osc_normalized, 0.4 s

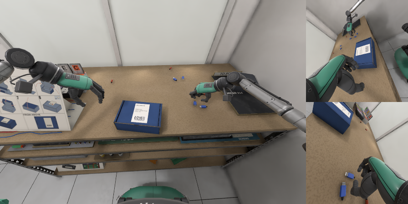R 583 -267 858, 15 -2 -99, 41 91 4, 16, tips 17 25 106, 17 68 107, 6 44 73, -10 40 65, -22 39 59. L 433 255 998, 0 0 -100, -37 93 0, 50, tips 15 -14 124, 21 -79 125, 4 -80 126, -13 -80 121, -27 -82 109. Base. Head 0 42. Camera 121 0 1334, 68 0 -73, 0 -100 0

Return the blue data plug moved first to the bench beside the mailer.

[-0.055, -0.071, 0.025, 0.058, 0.054, -0.460, 0.65, 0.000, 0.000, 0.000, -0.003, 0.008, 0.000, 0.000, 0.000, 0.000, 0.000, 0.000, 0.000, 0.000, 0.000, 0.000, 0.000, 0.000, 0.000, 0.000, 0.000, 0.000, -0.05, 0.000, 0.000, 0.000, 0.000, 0.000, 0.000, 0.000, 0.000, 0.000, 0.000, 0.000, 0.000, 0.000, 0.000, 0.000, 0.000, 0.000, 0.000, 0.000, 0.000]
